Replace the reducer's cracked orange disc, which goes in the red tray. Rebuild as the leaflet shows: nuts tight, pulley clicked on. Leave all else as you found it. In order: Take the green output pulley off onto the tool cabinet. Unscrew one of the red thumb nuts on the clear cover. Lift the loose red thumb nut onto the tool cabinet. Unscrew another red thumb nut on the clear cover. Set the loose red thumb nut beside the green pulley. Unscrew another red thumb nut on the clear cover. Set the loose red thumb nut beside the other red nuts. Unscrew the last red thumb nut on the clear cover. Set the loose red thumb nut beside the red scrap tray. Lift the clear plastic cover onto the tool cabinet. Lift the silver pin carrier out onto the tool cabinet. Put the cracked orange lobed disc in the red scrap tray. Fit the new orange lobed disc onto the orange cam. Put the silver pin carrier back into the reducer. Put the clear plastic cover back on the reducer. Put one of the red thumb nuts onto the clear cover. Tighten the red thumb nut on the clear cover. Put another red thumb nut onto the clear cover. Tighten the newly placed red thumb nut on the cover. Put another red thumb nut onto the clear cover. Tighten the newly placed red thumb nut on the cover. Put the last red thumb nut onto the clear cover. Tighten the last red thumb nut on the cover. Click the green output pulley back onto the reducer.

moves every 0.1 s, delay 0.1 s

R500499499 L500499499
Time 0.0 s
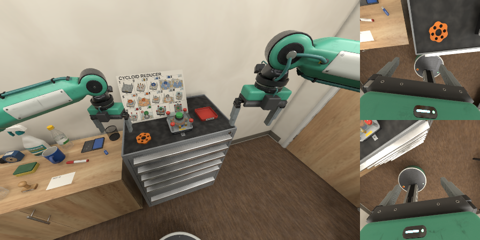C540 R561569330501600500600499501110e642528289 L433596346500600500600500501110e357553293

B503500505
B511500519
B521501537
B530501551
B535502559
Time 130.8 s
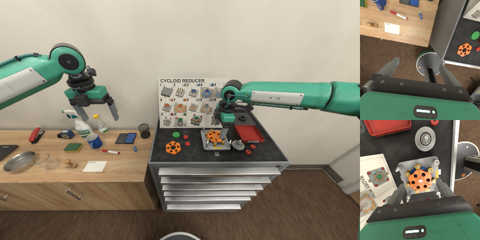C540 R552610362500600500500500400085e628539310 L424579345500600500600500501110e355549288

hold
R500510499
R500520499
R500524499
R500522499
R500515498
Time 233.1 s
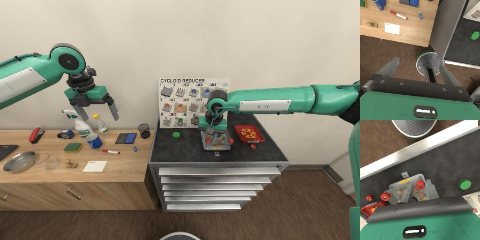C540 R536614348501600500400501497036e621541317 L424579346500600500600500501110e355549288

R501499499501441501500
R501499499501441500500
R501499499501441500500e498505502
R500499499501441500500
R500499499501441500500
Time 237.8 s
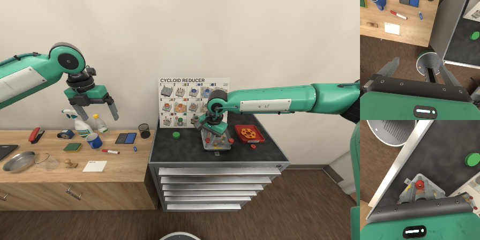C540 R536614348500600501441500581023e620538316 L424578345500600500600500501110e355549288

R500499498499540500500
R500499498499522500513
R500499498499509500500
hold
R501500499500500500500
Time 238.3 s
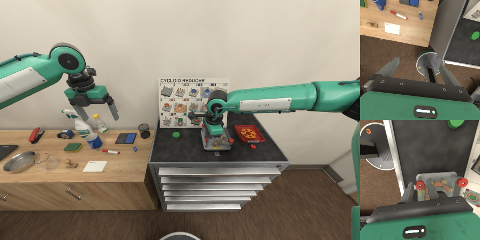C540 R536614348500600500489500599036e620537316 L424578345500600500600500501110e355549288

R501500499500496500500
R501499499500475500500e500502501
R501499499501453501500
R501499499501443501500e500506501
R501499499501441500500
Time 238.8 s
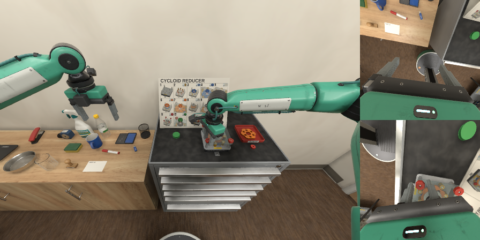C540 R537614348500600500445500583036e621539316 L424579346500600500600500501110e355549288

R500499499501441500500
R500500499501441500500e499506502
R501500499501441500500
R501498499501441500500
R501499499501441500500e501506501
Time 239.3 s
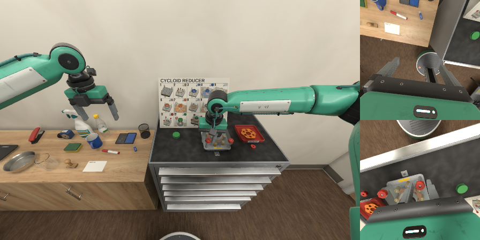C540 R536614348500600500401500486036e622542317 L424578346500600500600500501110e355549288

R501500499501441500500
R500499499500441500500
R500499499500440500500e499506502
R500499499501440500500
R501499498501441500500e499504501
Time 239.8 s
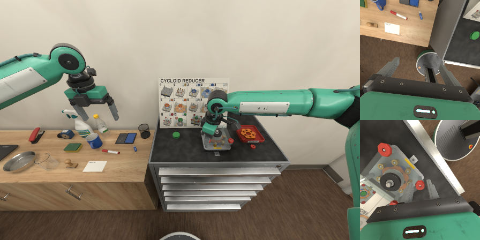C540 R536614348500600500470500405036e622545317 L424579346500600500600500501110e355549288

R501500499501441500500
R501499499501441500500
R501499499500441500500e500503501
R500499499500441500500
R500500499501441500500
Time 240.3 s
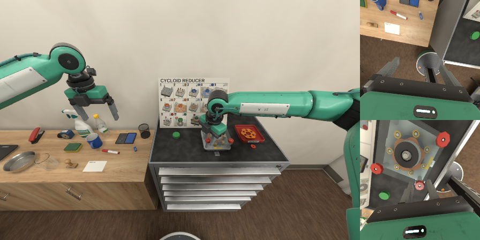C540 R536614348500600500573500432036e622547317 L424579346500600500600500501110e355549288

R500500499501441500500e499503501
R501499499500441500500
R501499499500441500500
R501499498501441500500
R500499499501444500500e499501501
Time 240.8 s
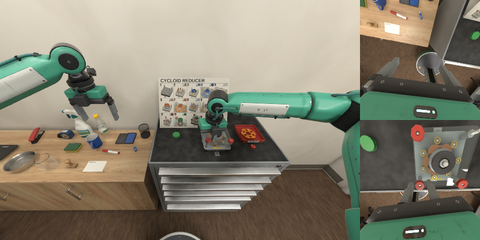C540 R536614348500600500593500536036e623549317 L424578345500600500600500501110e355549288

R500500499500460500500
R500499499500478500476
R501499499500491500500
hold
R501500499501500500500
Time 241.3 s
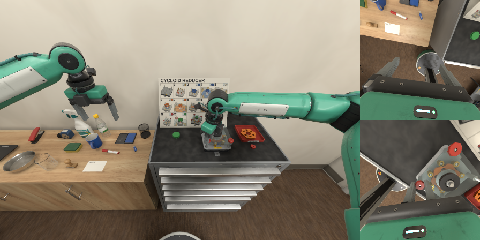C540 R536614348500600500563500578023e623549317 L424578346500600500600500501110e355549288

hold
R501500498500500500500
hold
hold
R501500498500525500500
R501500499499550500500
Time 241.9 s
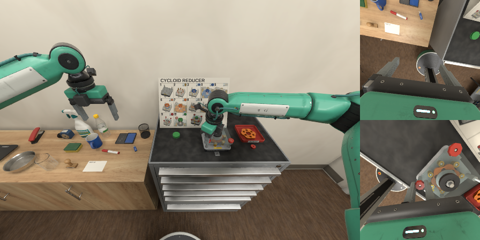C540 R536614348500600500566500575023e623549317 L424578345500600500600500501110e355549288

R501500498499559500500e498497501
R501500498499559500500
R501500498499559500500
R501500498499559501500e499496500
R501500498499559501500
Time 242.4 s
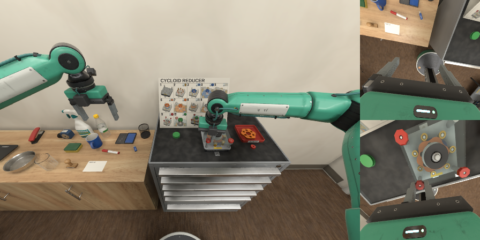C540 R536614348501600501593500464023e622547317 L424578345500600500600500501110e355549288

R501500498499560501500
R501500498499560501500e499496500
R501500498499559501500
R501500498499559501500
R501500498499559501500
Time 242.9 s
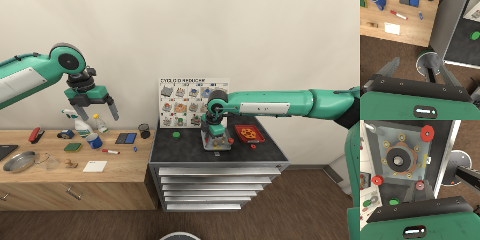C540 R536614348500600501508501400023e622545317 L424578345500600500600500501110e355549288

R501500498499559500500e498496501
R501500498499559500500
R501500498499560501500e498495500
R501500498498560501500
R501500498498559501500
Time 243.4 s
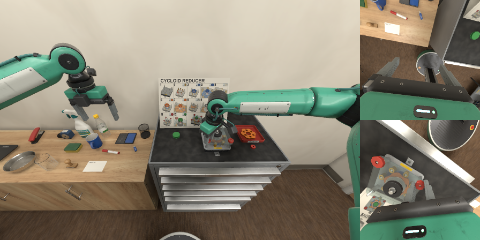C540 R536614348500600501413501450023e622542317 L424578345500600500600500501110e355549288

R501500498499559500500e498496501
R501500498499559500500
R501500498499559501500e498495500
R501500498499559501500
R501500498499559501500
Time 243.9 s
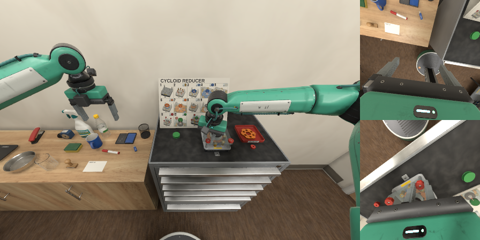C540 R536614348500600501417500556023e621539316 L424579345500600500600500501110e355549288

R501500498499560501500e497493500
R501500498499556500500
R501500498499540500500
R501500498499522500513
R501500498499509500500
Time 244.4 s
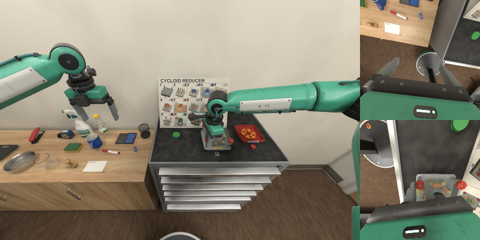C540 R536614348500600501487499599027e620537316 L424579345500600500600500501110e355549288

hold
hold
R500499500500496500500
R500499500500475500500
R501499499501453500500
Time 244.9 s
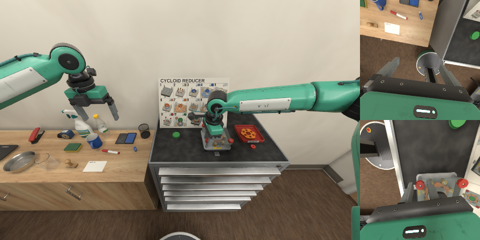C540 R536614348501600500473500596036e620537317 L424578346500600500600500501110e355549288

R501499498501443501500e502506500
R500499498500441501500
R500499499501441500500
R501500499501441500500e499506502
R501500499501441500500
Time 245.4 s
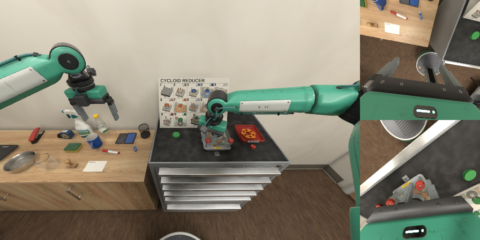C540 R536614348500600500402500519036e621541317 L424578346500600500600500501110e355549288

R501499500501441500500
R501499499501441500500e501507501
R501499499501441500500
R500499499501441500500e500504501
R500499499500441500500
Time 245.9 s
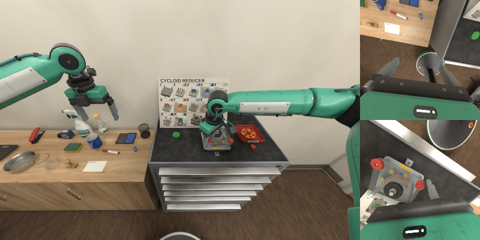C540 R536614348500600501440501420036e622544317 L424578345500600500600500501110e355549288

R501499499500440500500
R501500499501441500500e500505501
R501500498501441500500
R500499498501442500500
R500499499500449500500e500503501
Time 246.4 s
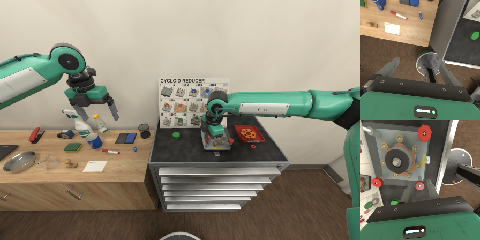C540 R536614348500600501546500411036e622547317 L424579346500600500600500501110e355549288

R501499499500458500500
R501499499500474500500
R500500499500490500476
hold
hold
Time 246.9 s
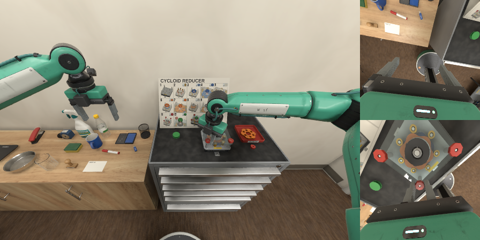C540 R536614348500600500578500437023e622547317 L424579345500600500600500501110e355549288

hold
R501499498500504500500
R501499498500525500500
R501499498500547500500e499496500
R501499498499557501500
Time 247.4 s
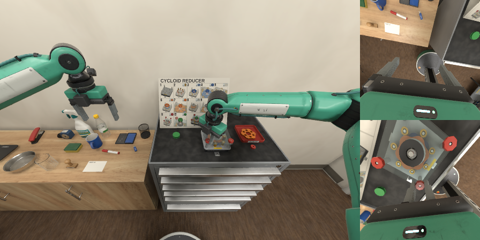C540 R536614348501600501550500414023e622546317 L424579345500600500600500501110e355549288

R501499498499559501500
R501499498499559500500e497495501
R501499498499559500500
R501499498499559500500
R501499498499559500500e497496501
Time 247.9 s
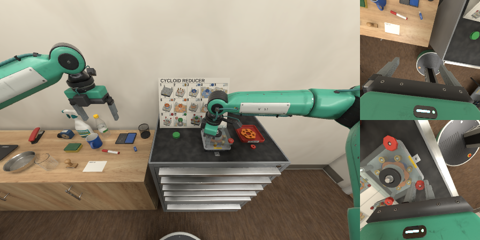C540 R536614348500600501444501417023e622544317 L424578345500600500600500501110e355549288

R501499498499559500500
R501499498499559501500e498494500
R501499498499559501500
R501499498499559501500
R501499498499559501500
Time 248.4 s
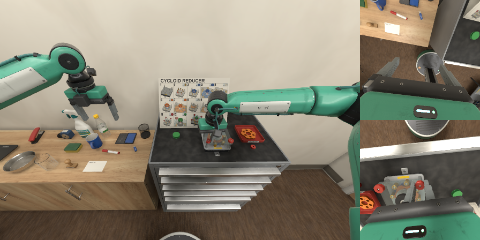C540 R536614348501600501401500514023e621541316 L424579345500600500600500501110e355549288

R501499498499559501500e498495500
R501499498499559501500
R501499498499555500500
R501499498499535500500
R501499498499513500500
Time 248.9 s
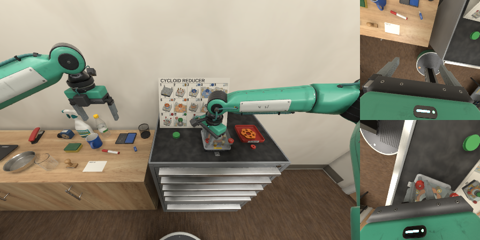C540 R536614348501600501454499589023e621539316 L424578345500600500600500501110e355549288

hold
hold
R501499498499501500510
R501499498500501501508
R501498499e498497500
R501496499500500500500e496496501
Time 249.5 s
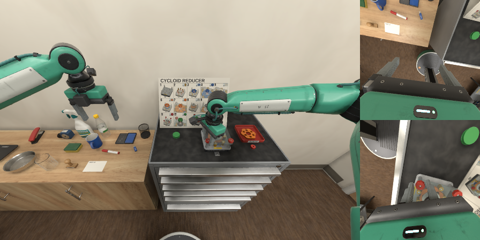C540 R536614348500600501456499590031e621538316 L424578345500600500600500501110e355549288

R500489499499498500500
R501483499500496500500
R508481500500491500500
R516483500500485500503
R529490502501478500500
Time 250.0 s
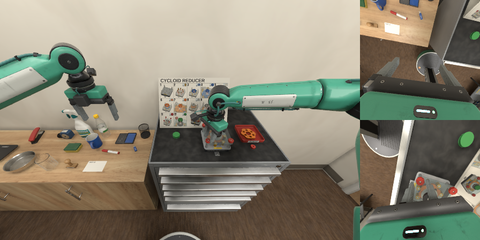C540 R539607348500600500447500585031e624536313 L424578345500600500600500501110e355549288

R541496502501472500500
R551501503500467500500
R556504504500463499500e534512469
R556506504501461499500e531512468
R555507504501461499500e529515468
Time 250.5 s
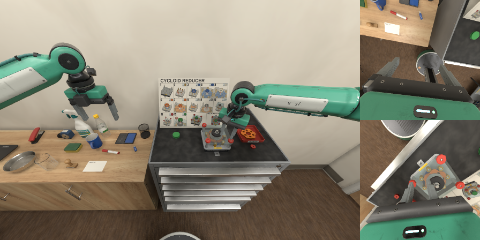C540 R563607350500600500409500540034e641542297 L424578346500600500600500501110e354549288

R555512503500462499500e524515470
R553516503500462500500e521514471
R548520503501463500500
R543521503501466499500
R533523501501472499500
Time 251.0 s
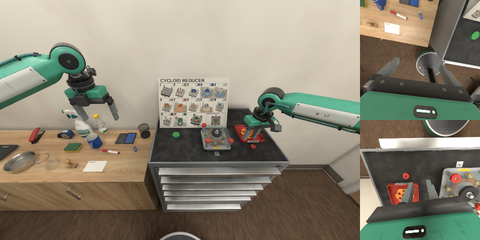C540 R591616352499600500404500471034e652550282 L424578346500600500600500501110e354549288

R522523501501477499500
R510519500500485500500
R503514500500492500500
R500507499
R499502499
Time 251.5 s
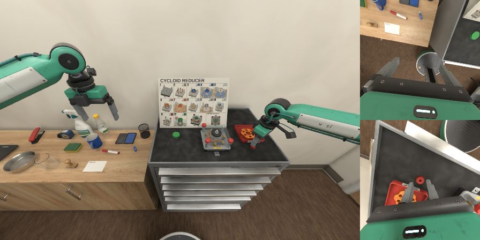C540 R599626353500600500418500443034e654554280 L424578346500600500600500501110e354549288

hold
R500499499
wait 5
R499499499
hold
R499499499
hold
hold
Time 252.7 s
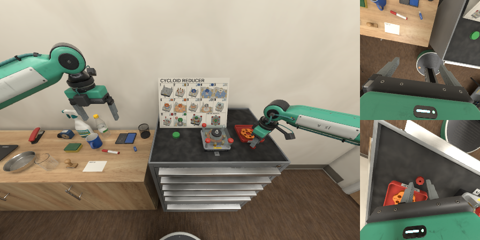C540 R599626353500600500418500443034e654554280 L424578346500600500600500501110e354549288

R500505498
R500512498
R500513498
R500510499e498498504
R500506499e498498504
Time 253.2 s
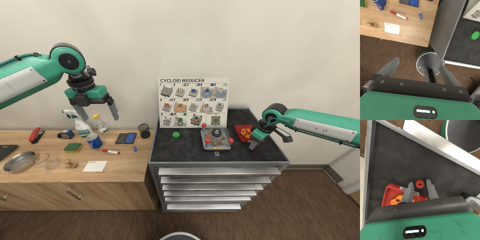C540 R599632353500600500418500443034e653555281 L424578346500600500600500501110e354549288

R499502499
hold
hold
R500499499500500500478
hold
hold
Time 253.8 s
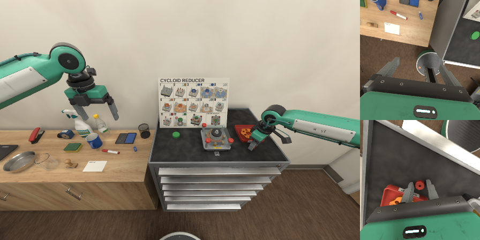C540 R599632353500600500418500443024e653555281 L424578346500600500600500501110e355549288

hold
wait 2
R500490499500490500500
R498481499500479500500
R493478502500471500500
R488480507501465499500
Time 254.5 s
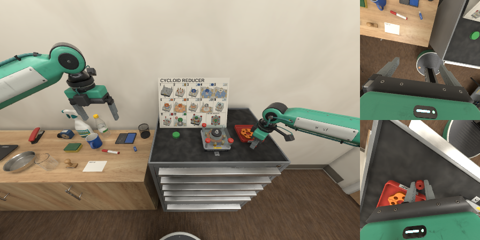C540 R599627353500600500431500427023e653553281 L424578346500600500600500501110e354549288

R481482511501458499500e489490519
R476482514500452500500
R474482515500450500500
R474482515500449500500
R474482514501449500500e482491525
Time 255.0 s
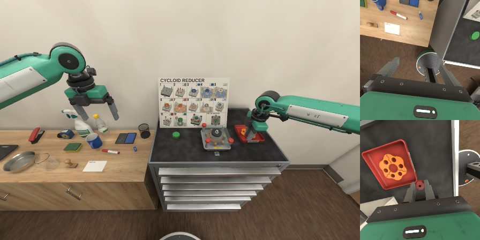C540 R589619359500600500501500400023e648550289 L424578346500600500600500501110e355549288

R474482515501449500500e481489524
R474482515501448500500
R474483515500448500500
R474484515500449500500
R474486515501450500500e478496523
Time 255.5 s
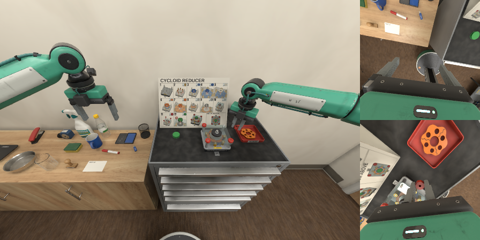C540 R573608369500600500588500453023e636546304 L424578346500600500600500501110e355549288

R477491513501455500500e479495520
R481496511501463500500
R489505506501477500500
R496510501501489500500
R500507499
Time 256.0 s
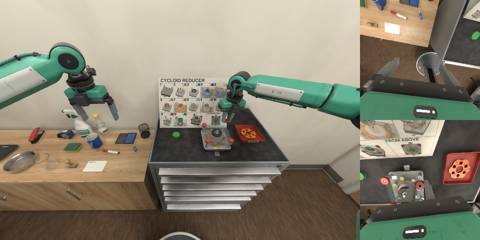C540 R564607375500600500599500517023e630546311 L424578345500600500600500501110e355548288

R501502498500499500500
hold
hold
hold
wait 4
R501499499
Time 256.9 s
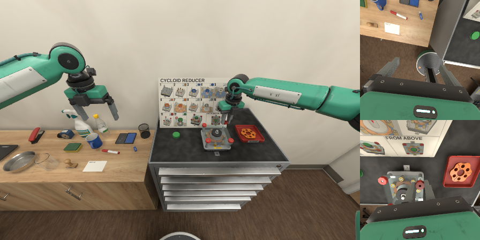C540 R564609375500600500598500519023e630546311 L424578345500600500600500501110e355549288

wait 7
R500501500
R500502500
R501504499
R501504499
R500505499
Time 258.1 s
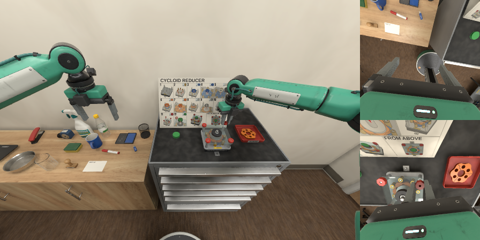C540 R564610375500600500598500519023e630547311 L424578345500600500600500501110e355548288

R500505499
R500505499
R500504499
R500503499
R501501499
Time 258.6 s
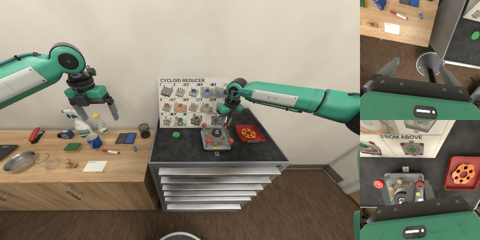C540 R564613375500600500598500519023e630548311 L424578345500600500600500501110e355549288

hold
hold
R501501499500525500500
R501501499500550500500e497496502
R501501499500558500500
R501501499499559501500
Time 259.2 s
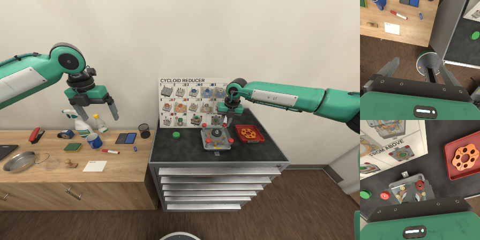C540 R564613376501600500592500462023e629547311 L424578346500600500600500501110e355549288

R501501499499560501500
R501501499499560500500e497496502
R501501499500560500500
R501501499500560500500
R501501499499560501500e498497501
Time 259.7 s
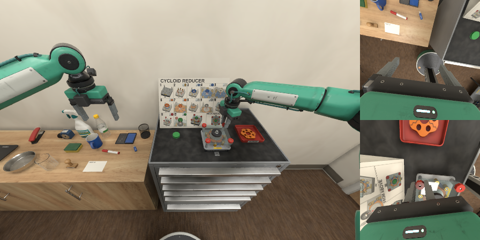C540 R564613376501600500505500400023e629545311 L424579346500600500600500501110e355549288

R501501499499559501500
R501501499499559500500
R501501499499560500500e496494502
R501501499499560500500
R501501499499559500500
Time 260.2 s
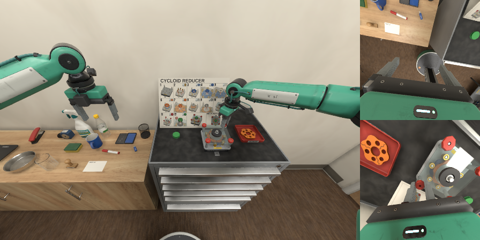C540 R564613376500600500412501452023e628542311 L424578346500600500600500501110e355549288

R501501499499559501500
R501501499499560501500e497494501
R501501499499560501500
R501501499499559500500
R501501499499559500500
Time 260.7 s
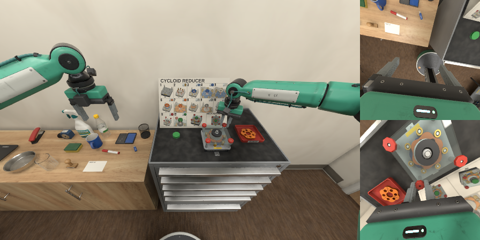C540 R564613376500600500413500549023e628540311 L424578346500600500600500501110e355549288

R501501499499560501500
R501501499499560501500e495493502
R501501499499558500500
R501501499500549500500
R501501499500537500500
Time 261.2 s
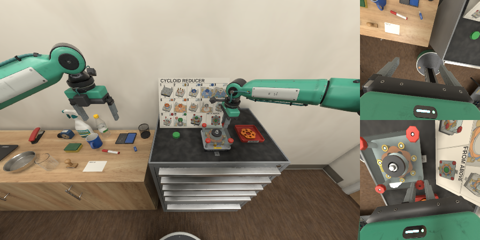C540 R564613376500600501511499599023e627536311 L424578346500600500600500501110e355549288

R501501499499521500500
R501501499500509500513
hold
hold
hold
